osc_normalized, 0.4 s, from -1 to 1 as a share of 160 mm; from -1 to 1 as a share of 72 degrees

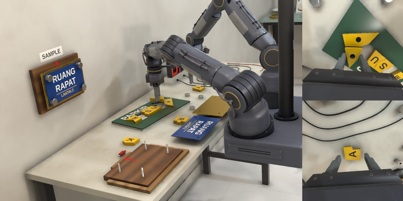R 490 -372 45, 0 0 -100, -99 16 0, 70. L 588 -119 48, 0 0 -100, -41 91 0, 39. Base. Camera -345 1438 682, 50 -80 -34, -86 -49 -11

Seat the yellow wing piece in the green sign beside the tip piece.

[0.003, 0.003, -0.060, 0.000, 0.000, 0.000, -0.28, -0.004, -0.003, -0.057, 0.001, 0.001, 0.007, 1.00, 0.000, 0.000, 0.000]
